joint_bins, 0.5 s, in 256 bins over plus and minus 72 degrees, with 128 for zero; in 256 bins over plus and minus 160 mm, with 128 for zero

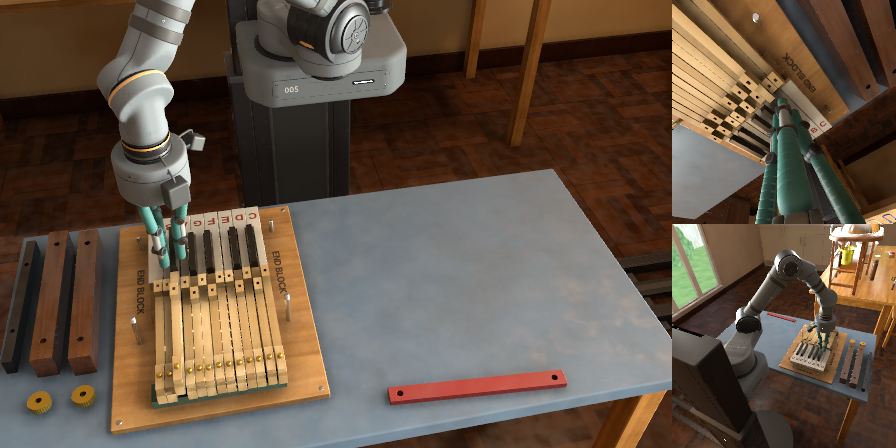R joints -12 65 35 109 -14 41 -61, 421 -260 85, -2 -2 -100, 1 -100 2, 17. Torso joints 717. Base. Camera 1219 -150 840, -72 14 -67, 19 98 0

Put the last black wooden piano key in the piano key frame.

127 129 131 128 128 124 131 64 128 128 128 128
